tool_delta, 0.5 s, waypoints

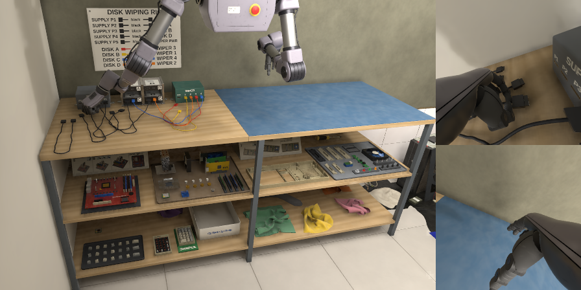R 306 548 1939, 0 100 0, 8 0 100, 96, tips 15 -12 123, 26 105 124, 5 106 125, -16 106 122, -40 102 103. L -629 725 1639, -9 98 15, 81 -2 59, 0, tips 16 -39 108, 21 -51 110, 5 -44 65, -12 -41 58, -27 -38 53. Base. Camera 736, 2 47 88, 100 -3 0

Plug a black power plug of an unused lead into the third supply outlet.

R500500500 L502508470500500498500t500495498i500505497m500499499r500499499l500499499 B500500500
